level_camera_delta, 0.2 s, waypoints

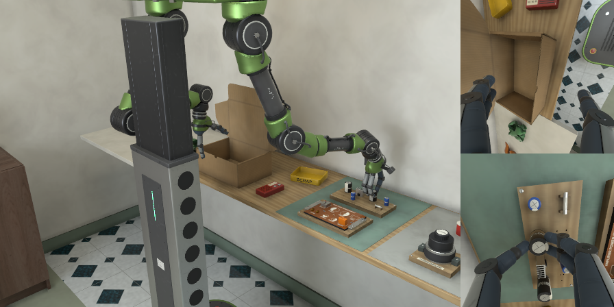R 523 844 1684, 0 100 0, -76 0 -65, 22, tips 0 -20 145, 12 20 146, -12 19 146. L -106 698 1920, 36 87 34, -64 50 -59, 126, tips 0 75 145, 12 -74 147, -12 -74 147. Base. Camera 1721, -2 36 93, 100 5 0

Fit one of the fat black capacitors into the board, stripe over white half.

R446468456499428500486t500509497i500492498m500493498 L499500500501500500500 B501500500
